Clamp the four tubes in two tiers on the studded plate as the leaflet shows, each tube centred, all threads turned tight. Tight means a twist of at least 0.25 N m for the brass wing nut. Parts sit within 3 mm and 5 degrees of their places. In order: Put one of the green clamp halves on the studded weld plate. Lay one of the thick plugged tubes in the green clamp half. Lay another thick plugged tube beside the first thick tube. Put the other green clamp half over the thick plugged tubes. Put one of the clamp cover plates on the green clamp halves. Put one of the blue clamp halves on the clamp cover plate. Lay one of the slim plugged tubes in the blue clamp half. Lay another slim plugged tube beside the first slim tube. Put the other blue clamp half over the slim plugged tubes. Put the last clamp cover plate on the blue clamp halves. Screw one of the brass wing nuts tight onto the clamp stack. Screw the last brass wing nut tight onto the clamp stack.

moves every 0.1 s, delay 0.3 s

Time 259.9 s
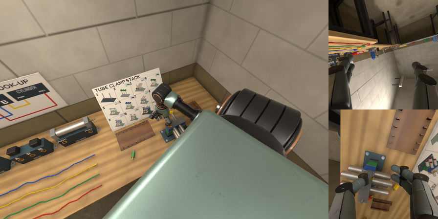C554 R500673354500600500428500569038t500470646i512525647m488525646e563623306 L370674182405529490500470405126t500575645i512426647m488426647e471612140 E453554

R515500483500486500500t500498500
R506500477500485500500t500495501
R496500475500485500500t500494501
R486499479500486500500t500494501
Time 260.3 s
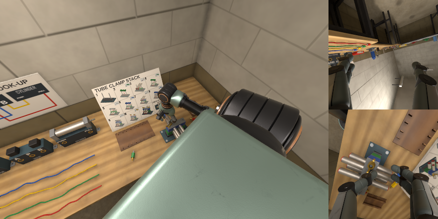C555 R506673353500600501416500554029t500479644i512525647m488525646e570619307 L370673181405529490500470405126t500575645i512426647m488426647e471612139 E453554

R480499485500486500500t500496501
R478499495500486500500
R480499505499486500500
R487499514500486500500t500504500
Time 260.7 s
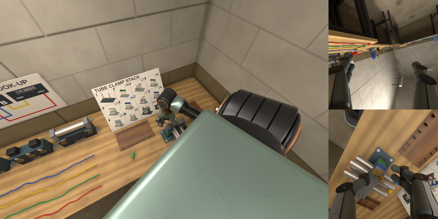C555 R504673346500600501407500537037t500471646i512525647m488525646e570621302 L369673182405529490500470405126t500575645i512426647m488426647e470612139 E453554

R495500518500486500500t500506499
R506500520501486500500t500506499
R515501517500485501500
R522501506500485501500t500501500
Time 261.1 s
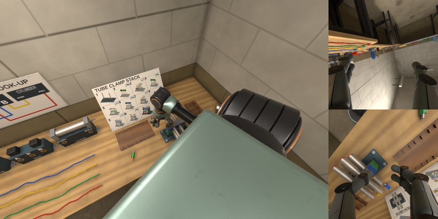C554 R498673347500600500402500519038t500470646i512525647m488525646e561625301 L370674182405529491500470405126t500575645i512426647m488426647e471612140 E453554

R523501495500485500500
R519500483500486500500t500497501
R511500476500486500500t500495501
R501499474500486500500t500495501
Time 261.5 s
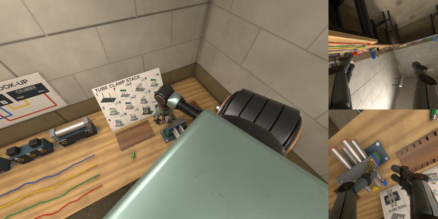C555 R503673351500600500400500500030t500478645i512525647m488525646e566622304 L370674181405529490500470405126t500575645i512426647m488426647e471612139 E453554

R492499476500486500500t500496501
R485499484500486500500
R481500491499486500500
R481500502499486500500t500503499
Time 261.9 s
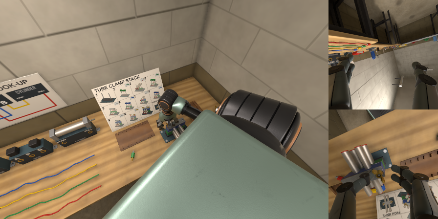C555 R506673344500600501402500481036t500472646i512525647m488525646e572620301 L369673181405529490500470405126t500575645i512426647m488426647e470612139 E453554

R484500510500486500500t500505498
R492499518501486501500t500505498
R501499523501485501500t500503499
R513501519500485500500
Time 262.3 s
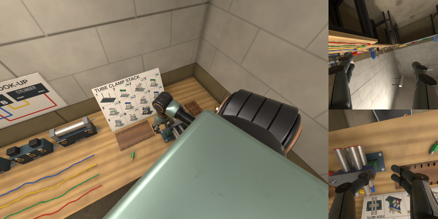C554 R500674341500600499407500463038t500470646i512525647m488525646e564625296 L369674182405529490500470405126t500575645i512426647m488426647e470612140 E453554

R520501510500485500500t500499501
R524500498500486500500t500496502
R523500488500486500500t500495502
R517500480500486500500t500495502
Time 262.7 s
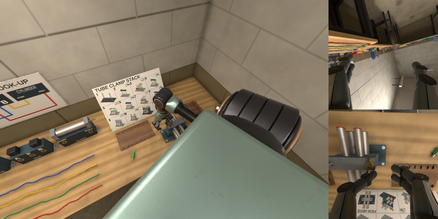C555 R501674348500600500416500446030t500478644i512525647m488525646e565624301 L370674182405529490500470405126t500575645i512426647m488426647e471612139 E453554

R510500478500487500500t500496501
R505500491500491500500t500498500
R503500507
R503500514t500501499
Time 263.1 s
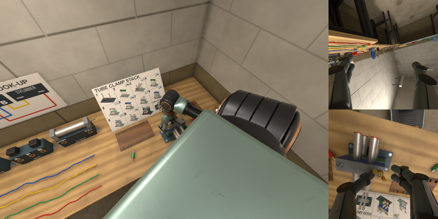C555 R508674343500600501428500431036t500472646i512525647m488525646e575619301 L370673181405529490500470405126t500575645i512426647m488426647e470612139 E453554

R502500511t500502500
R502500506t500502500
hold
hold
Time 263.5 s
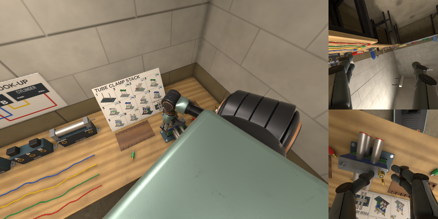C555 R510674345500600501432500427036t500472646i512525647m488525646e577617303 L370674182405529490500470405126t500575645i512426647m488426647e471612139 E453554

hold
hold
R500500499
R499500499
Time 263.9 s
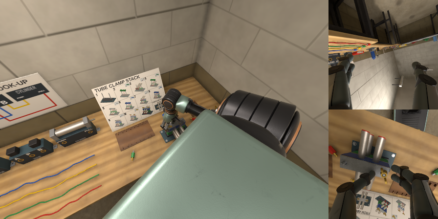C555 R510674346500600501432500427035t500473646i512525647m488525646e577616304 L370673182405529490500470405126t500575645i512426647m488426647e470612139 E453554

hold
R500500499
hold
hold
Rt500505500i500496500m500496500
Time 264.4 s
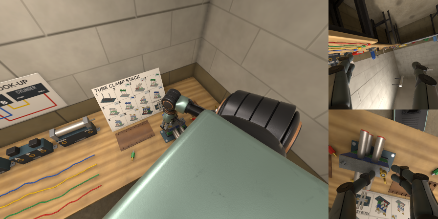C555 R509674346500600501432500427035t500473646i512525647m488525646e577617304 L370673182405529490500470405126t500575645i512426647m488426647e470612139 E453554

Rt500506500i500495500
Rt500506500i500495500m500496500
R500499500t500506500i500495500m500496500
Ri500495500m500496500
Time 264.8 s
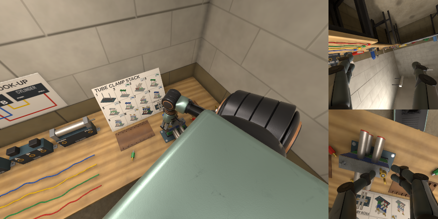C555 R510674346500600501432500427031t500475646i512524647m488524646e577617304 L370674182405529490500470405126t500575645i512426647m488426647e470612139 E453554

Rm500496500
Rt500503499i500498499m500499500
Rt500509497i500494498m500495499
R500499500500503500500t500500499i500499500m500498500
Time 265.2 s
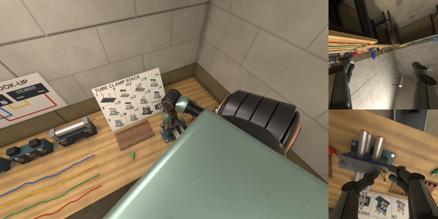C555 R509674346500600501432500427019t500482646i512518647m488519646e577617304 L370674182405529490500470405126t500575645i512426647m488426647e471612139 E453554

R500499499499520500500t500498501
R499499499499539500500t500496501
R498499499499550500500t500498501
R497499499500552500500
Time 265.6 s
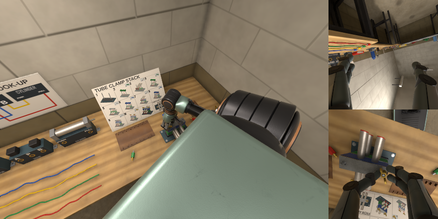C555 R509674346500600500429500430013t500485644i512515646m488516646e577617304 L370673182405529490500470405126t500575645i512426647m488426647e470612139 E453554

R497499499500552500500
R498500500500553500500t500501500m500499500
R498500500500552500500
R498500501500551500500
